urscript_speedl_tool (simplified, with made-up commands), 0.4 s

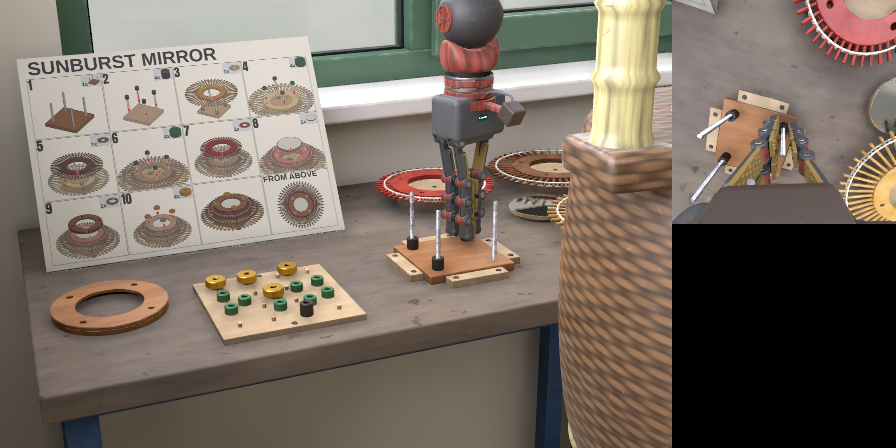R 166 435 1225, 0 100 0, 79 0 62, 13. Camera 474, -1 33 94, 100 3 0

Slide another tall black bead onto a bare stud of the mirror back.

speedl(in_tool([-0.001, -0.001, 0.005, 0.00, 0.00, 0.00]), a=5)
rq_move(201)
